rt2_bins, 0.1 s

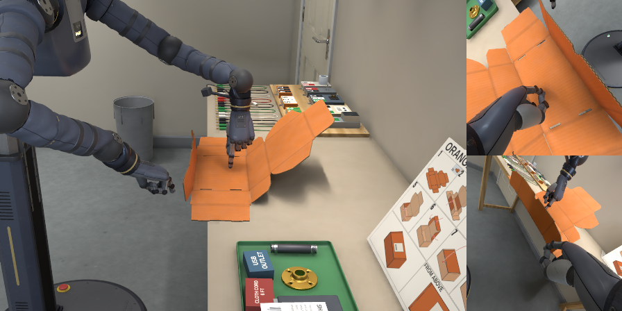R 335 -210 864, 8 6 -100, 80 59 10, 0, tips 32 78 94, 29 110 121, 5 40 64, -10 38 59, -22 38 54. L 540 99 885, -7 52 -85, -10 85 52, 0, tips 32 -78 95, 29 -109 122, 6 -40 63, -10 -37 59, -22 -37 55. Base. Camera 524 -1392 1505, 1 92 -40, 100 0 3

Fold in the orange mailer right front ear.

0 129 128 128 128 128 128 255 128 128 128 128 128 128 128 128 128 128 128 128 128 128 128 128 128 128 128 128 128 255 128 128 128 128 127 127 128 128 128 128 128 128 128 128 128 128 128 128
